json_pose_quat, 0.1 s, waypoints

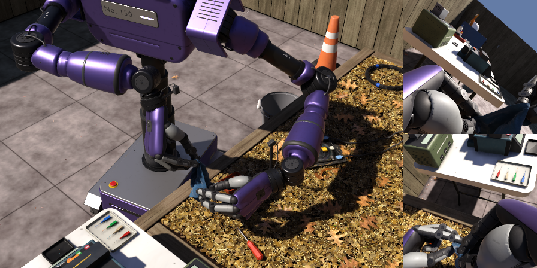R 500 456 860, -38 62 -69, 81 -14 -56, 0, tips 26 70 218, 42 89 220, 11 89 220, -18 75 98, -39 73 89. L 530 521 747, 16 -95 -27, -99 -16 0, 0, tips 26 -70 218, 42 -89 220, 12 -90 220, -17 -75 98, -39 -73 89. Camera 1665 1085 2066, -69 -35 -63, -45 89 0
{"right": {"position": [0.500, 0.456, 0.860], "rotation": [0.392, -0.754, -0.527, -0.025], "gripper": 0.000, "thumb": [0.026, 0.070, 0.218], "index": [0.042, 0.089, 0.220], "middle": [0.011, 0.089, 0.220], "ring": [-0.018, 0.075, 0.098], "little": [-0.039, 0.073, 0.089]}, "left": {"position": [0.530, 0.521, 0.747], "rotation": [0.390, 0.609, -0.515, 0.460], "gripper": 0.000, "thumb": [0.026, -0.070, 0.218], "index": [0.042, -0.089, 0.220], "middle": [0.012, -0.090, 0.220], "ring": [-0.017, -0.075, 0.098], "little": [-0.039, -0.073, 0.089]}}

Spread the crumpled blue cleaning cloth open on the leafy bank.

{"right": {"position": [0.495, 0.454, 0.856], "rotation": [0.376, -0.747, -0.548, -0.029], "thumb": [0.028, 0.088, 0.211], "index": [0.039, 0.079, 0.216], "middle": [0.010, 0.080, 0.215], "ring": [-0.017, 0.075, 0.098], "little": [-0.038, 0.073, 0.089]}, "left": {"position": [0.524, 0.523, 0.751], "rotation": [0.383, 0.612, -0.543, 0.428], "thumb": [0.028, -0.091, 0.212], "index": [0.039, -0.080, 0.217], "middle": [0.010, -0.080, 0.215], "ring": [-0.018, -0.075, 0.097], "little": [-0.038, -0.073, 0.089]}}
